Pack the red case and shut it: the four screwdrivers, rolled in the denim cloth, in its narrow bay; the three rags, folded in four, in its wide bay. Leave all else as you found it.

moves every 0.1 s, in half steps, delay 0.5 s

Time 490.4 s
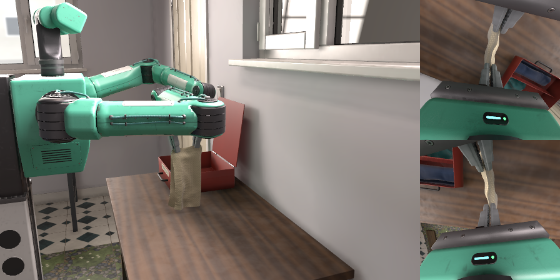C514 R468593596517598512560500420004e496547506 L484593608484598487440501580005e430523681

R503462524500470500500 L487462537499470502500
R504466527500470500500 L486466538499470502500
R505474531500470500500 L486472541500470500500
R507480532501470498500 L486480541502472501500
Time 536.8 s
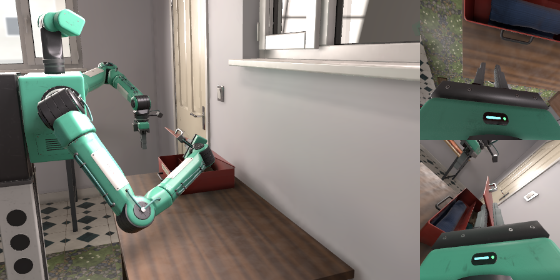C514 R475601644469501595546413516014e438626520 L419615686500600500532500405022e363528754

hold
Re513490490
R498498499e536472470
Re548456459
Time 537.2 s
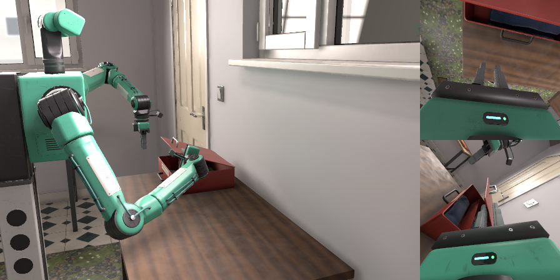C514 R469610642468500595532406511014e431630519 L419615686500600500532500405022e364528754

Re548452462
Re547450466
Re547450469
Re541454477
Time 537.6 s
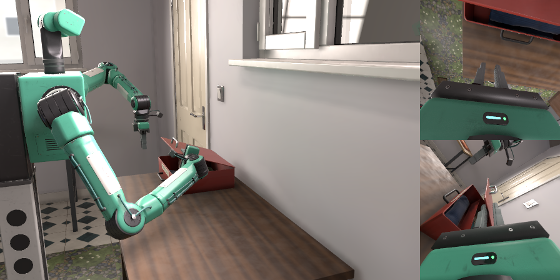C514 R469610642468500595532406511014e432629518 L419615686500600500532500405022e364528754

hold
hold
hold
R495510496501500496500
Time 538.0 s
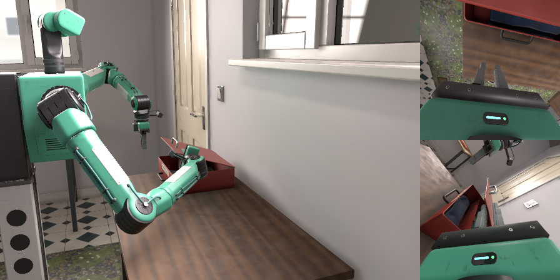C514 R469610642468500595532406511014e442619509 L419615686500600500532500405022e364528754

R490524494503500490500e471530510
R485534493506500484500e456546515
R485538493507500482500e453546515
R488538492507500482500e460536513
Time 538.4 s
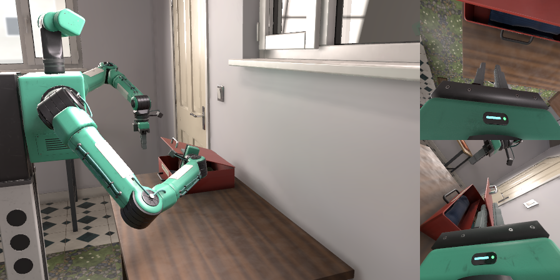C514 R469610642468500595532406511014e447613506 L419615686500600500532500405022e364528754

R490536494507500482500e461532515
R491534495506502484500e460532519
R493528496506500487500e461532522
R495522496503500490500e471526522
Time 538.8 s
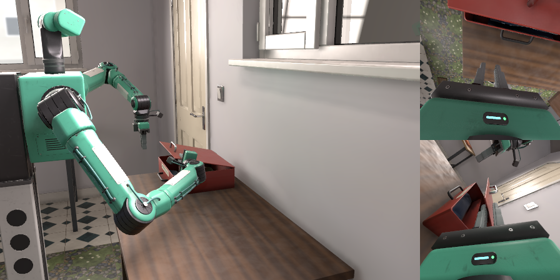C514 R467616641468500595523403508014e442618507 L419615686500600500532500405022e363528754

R497516497502500494500e479518516
R497506497503500497500
hold
hold
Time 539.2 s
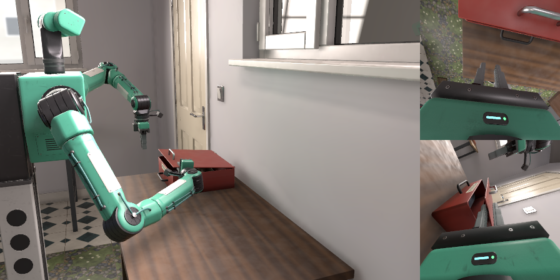C514 R465624640468500595511401504014e433626510 L419615686500600500532500405022e363528754

hold
R498500496
R501502493
R501500490
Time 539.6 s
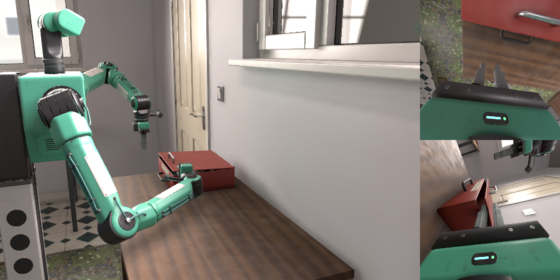C514 R465628639468500595506400502014e427630513 L419615686500600500532500405022e364528754

R503498487
R504498485
R504498483
R504498480
R507498477e491504495
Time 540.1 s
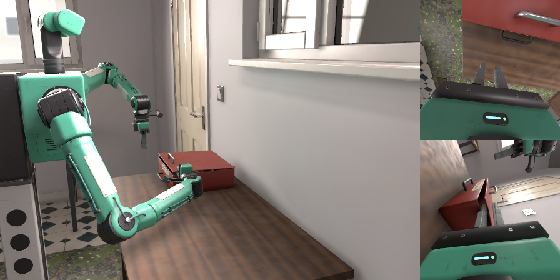C514 R465628639468500595506400502014e427630513 L419615686500600500532500405022e364528754

R506498471e490504494
R507496470500500500503e495498488
R509496468e500492482
R510496467
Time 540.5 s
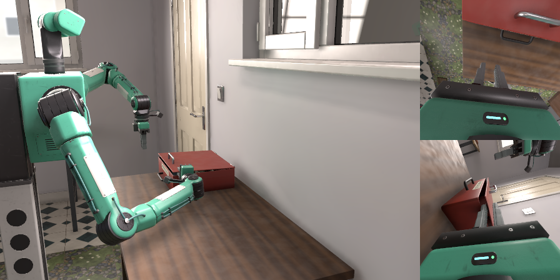C514 R466629636468500595506400502014e427630511 L419615686500600500532500405022e363528754

R505498478
R499498492
R498498499
hold
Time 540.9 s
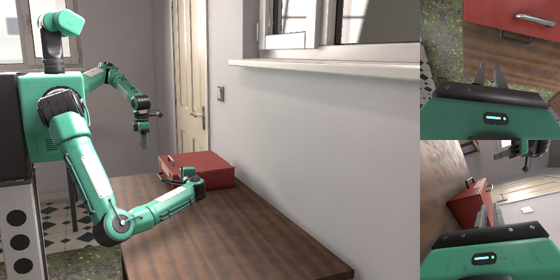C514 R468628630468500595506400502016e425630508 L419615686500600500532500405022e364528754

hold
hold
hold
hold
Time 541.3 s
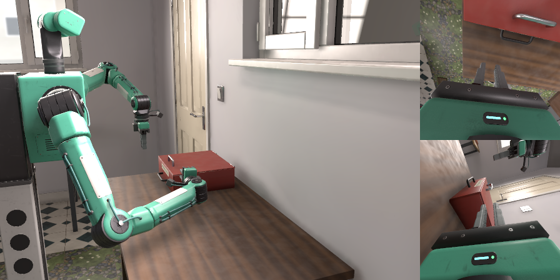C514 R469628626468500595507400502016e425629506 L419615686500600500532500405022e364528754

R500500500
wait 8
R499488483498500506513 L496490499500500500512
R500476466495500512529 L492484501500500500529
R498468459496500515500 L490480499
R496462458497500516524 L488476498500500500525
R495458456496500517500 L489474501
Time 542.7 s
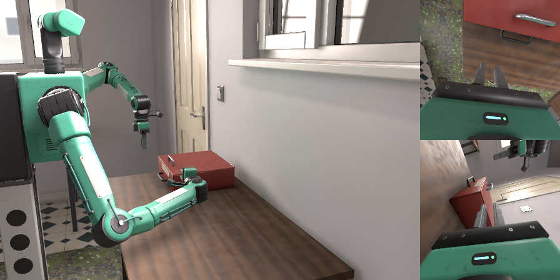C514 R470628627468500595507400502016e425629506 L419615686500600500532500405022e364528754

R492454457494500519517 L490472502500500500516
R490452460494498519500 L489470501e484486500
R488448458494498519516e507466454 L487468502502500501514
R484446460494500519500 L487468502
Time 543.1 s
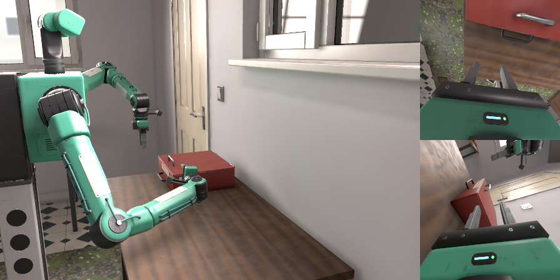C514 R470624621468500595514401505045e425626500 L417612687501600500532500405051e361527755

R481446463494500519513 L487468502500500500512
R480448468494498516500 L489468504
R484452473496500515500 L492472504
R490470484498500509500 L493484502
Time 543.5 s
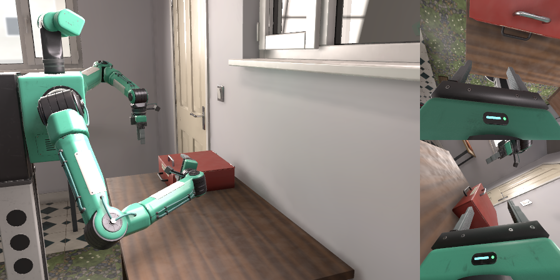C514 R469614612468500595528404509080e424621491 L415606687501600500532499405083e357525755

hold
L498498499
hold
R498498499500500500500
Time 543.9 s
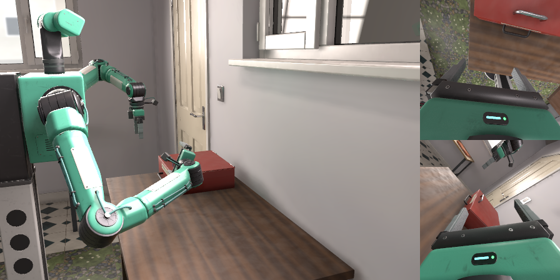C514 R465602604468500595541410514110e424613480 L413599688500600500532500405110e352524756

hold
hold
hold
hold
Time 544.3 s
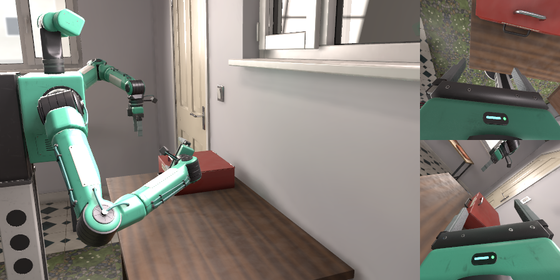C514 R464599602468500595544412515110e424611478 L413598688500600500532500405110e351524756

hold
hold
hold
hold
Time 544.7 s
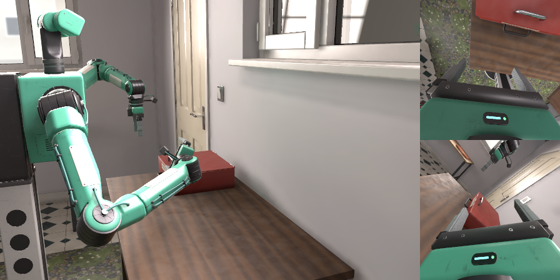C514 R464599602468500595545412515110e424611478 L412597688500600500532500405110e351524756

hold
hold
hold
hold
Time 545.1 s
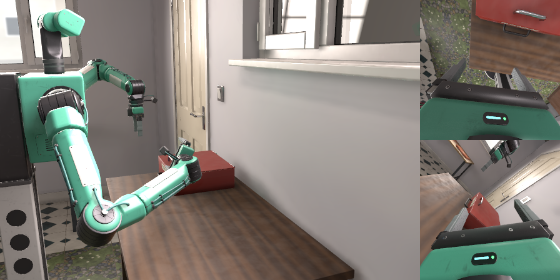C514 R464599602468500595545412515110e424611478 L412598688500600500532500405110e351524756

done
